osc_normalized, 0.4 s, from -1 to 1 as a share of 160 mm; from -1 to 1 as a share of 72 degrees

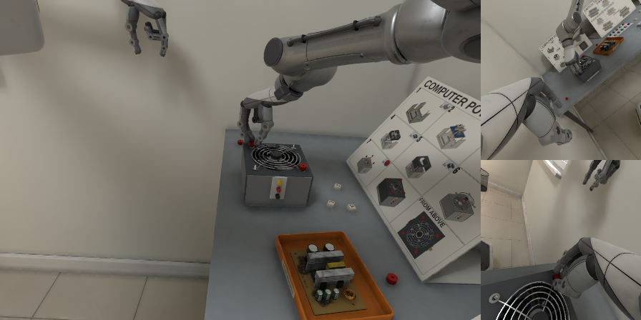R 551 -62 110, -1 3 -100, 5 100 3, 9, tips 16 37 133, 26 63 135, 7 62 135, -11 43 66. L 496 256 272, 0 0 -100, -56 83 0, 31, tips 13 -18 134, 16 -84 136, 7 -47 80, -11 -43 71. Base. Camera -1 -447 438, 69 52 -50, 63 -77 7

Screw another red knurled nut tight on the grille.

[-0.003, 0.007, 0.005, 0.002, 0.002, -0.503, 1.00, -0.005, -0.026, 0.006, 0.005, 0.018, 0.008, 0.001, 0.007, 0.001, 0.000, 0.008, -0.018, 0.001, -0.001, 0.000, 0.000, 0.000, 0.000, 0.39, 0.000, 0.000, 0.000, 0.000, 0.000, 0.000, 0.000, 0.000, 0.000, 0.000, 0.000, 0.000, 0.000, 0.000, 0.000]
